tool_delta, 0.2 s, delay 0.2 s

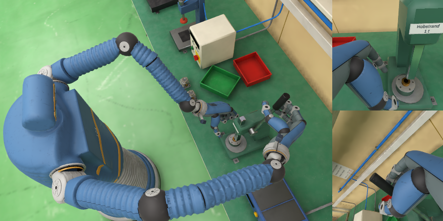R 312 1023 528, -22 22 95, 94 29 16, 49, tips 27 34 198, 37 108 200, 7 110 200, -22 111 194. L 151 1410 600, 28 88 -38, -82 2 -57, 58, tips 27 -17 198, 27 -132 200, 11 -69 114, -18 -65 102. Camera 1507, -12 88 46, 99 14 0

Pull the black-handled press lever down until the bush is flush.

R499501500500500500483t500515498i500489499m500492499r500495500 L490501484498499500501t500500500i500499500m500498505r500500505
